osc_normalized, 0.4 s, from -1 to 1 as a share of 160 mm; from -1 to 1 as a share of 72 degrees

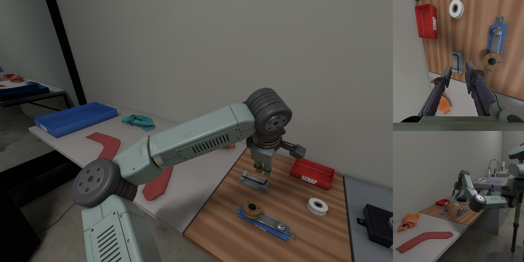R 708 -102 185, 46 -20 -87, -80 34 -50, 30. Base. Camera 246 18 523, 87 18 -46, 20 -98 0

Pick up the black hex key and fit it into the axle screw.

[0.000, 0.000, 0.000, 0.000, 0.000, 0.000, 0.51, 0.174, 0.061, 0.014]
